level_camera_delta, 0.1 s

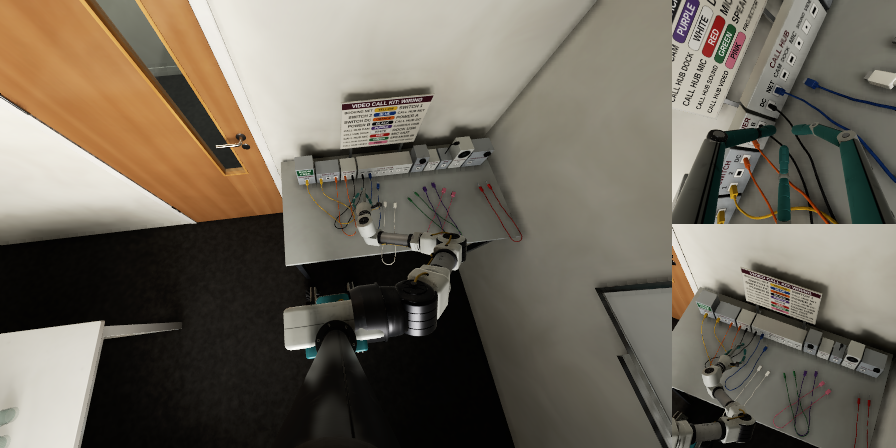R 139 1136 623, 2 50 87, -2 87 -50, 28, tips 0 -21 200, 18 10 199, -18 10 199. Base. Camera 1203, 0 93 36, 100 0 0

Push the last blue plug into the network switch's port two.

R563499492496502499501t500500500i500500500m499500500 B500500500
